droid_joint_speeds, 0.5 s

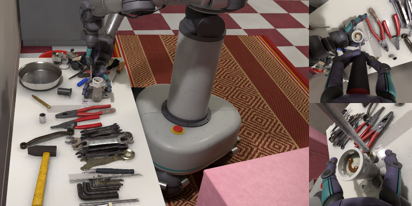R joints 50 11 58 42 28 -34 -25, 334 7 47, 18 85 -50, 79 -42 -44, 83, tips 0 -49 96, 8 48 97, -8 48 97. L joints 85 -2 58 66 -80 -60 -53, 352 -8 157, -2 1 -100, 50 87 0, 7, tips 0 10 95, 8 -5 94, -8 -12 96. Torso joints 15. Camera 475 1153 838, -24 -78 -58, -97 21 11

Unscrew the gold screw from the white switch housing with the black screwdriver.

[0.00, 0.00, 0.00, 0.00, 0.00, 0.00, 0.00, 0.00, 0.000, 0.000, 0.000, 0.000, 0.000, 0.000, 0.000, 0.000, 0.000, 0.07, -0.05, -0.13, 0.00, 0.16, 0.12, 2.12, 1.00, 0.000, 0.000, 0.000, 0.000, 0.000, 0.000, 0.000, 0.000, 0.000, 0.000]
